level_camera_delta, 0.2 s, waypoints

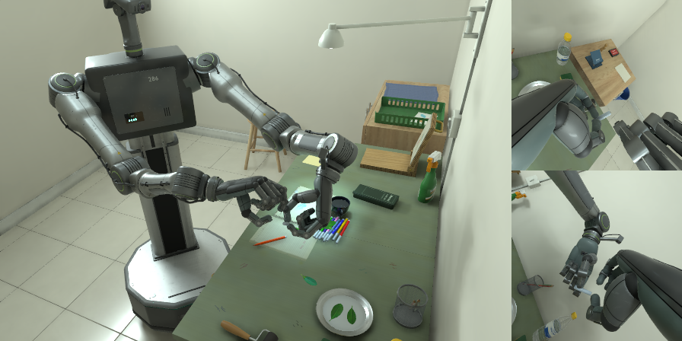R 26 607 744, 64 62 -47, 76 -62 21, 11, tips 21 35 128, 21 76 130, 7 51 88, -12 48 79, -25 47 71. L 46 646 756, -88 45 -13, -40 -58 71, 0, tips 20 -44 128, 22 -66 130, 7 -52 80, -12 -50 71, -26 -48 64. Camera 1738, -3 53 85, 100 5 0

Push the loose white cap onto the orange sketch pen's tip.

R500500500t500500500i500500500m500500500r500500500l500500500 L497496495499500501500t500497499i500503498m500500500r500500500l501501501
